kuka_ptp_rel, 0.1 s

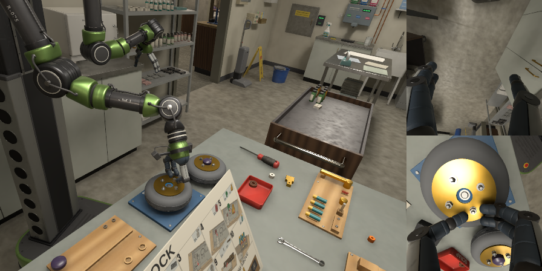R joints -10 16 71 -35 -65 -116, 602 -183 74, 0 0 -100, -72 70 0, 18, tips 0 -18 130, 12 17 130, -12 16 130. L joints 63 -8 118 -43 -111 -86, 167 550 193, 4 13 -99, -98 17 -1, 126, tips 0 75 145, 12 -74 147, -12 -74 147. Torso joints 845. Base. Camera 781 -837 648, -14 85 -50, 97 23 12

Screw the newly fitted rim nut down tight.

R: GRIP(9.2)
R: SET_thumb({thumb_x 0.0, thumb_y 1.0, thumb_z 0.0})
R: SET_index({index_x 0.0, index_y -1.0, index_z 0.0})
